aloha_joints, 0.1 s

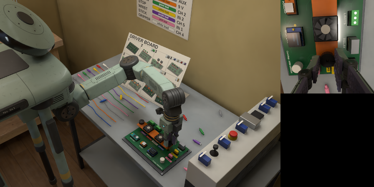R joints 5 101 77 101 76 101 165, 489 -409 83, 0 0 -100, 100 -6 0, 24. Torso joints 616. Base. Camera -126 -913 995, 51 58 -63, 74 -67 0
[0.089, 1.770, 1.337, 1.769, 1.323, 1.757, 2.871, 0.20, 0.616, 0.000, 0.000, 0.000]

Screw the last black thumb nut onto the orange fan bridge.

[0.091, 1.769, 1.339, 1.769, 1.324, 1.755, 2.869, 0.32, 0.616, 0.000, 0.000, 0.000]
